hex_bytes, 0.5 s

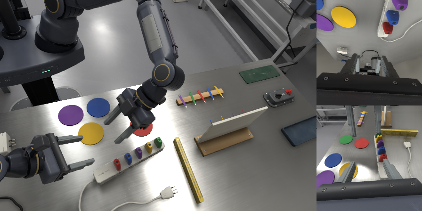R -101 596 225, 71 53 46, 54 0 -84, 68. L -23 565 279, -57 73 -38, 55 -2 -84, 58. Camera 1589, 16 82 55, 98 -19 0

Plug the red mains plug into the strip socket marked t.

8037FE7EF8008008006127FE7F27F680080080079B
